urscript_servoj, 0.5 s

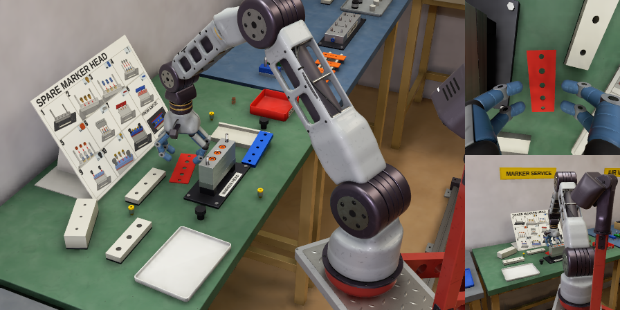R joints 68 37 98 -1 45 -34, 508 -541 38, 0 -1 -100, 83 -56 0, 57, tips 18 -36 136, 18 36 136, -18 36 136, -18 -36 136. Torso joints 378. Base. Camera 1003 909 1078, -33 -76 -56, -91 41 0
servoj([1.1905, 0.6387, 1.7077, -0.0090, 0.7916, -0.5902])
rq_move(141)
set_thumb([0.018, -0.036, 0.136])
set_index([0.018, 0.036, 0.136])
set_middle([-0.018, 0.036, 0.136])
set_ring([-0.018, -0.036, 0.136])
set_torso([0.378])
set_base([0.000, 0.000, 0.0000])

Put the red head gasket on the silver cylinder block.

servoj([1.1916, 0.6608, 1.7159, -0.0017, 0.7659, -0.5961])
rq_move(140)
set_base([0.000, 0.000, 0.0002])
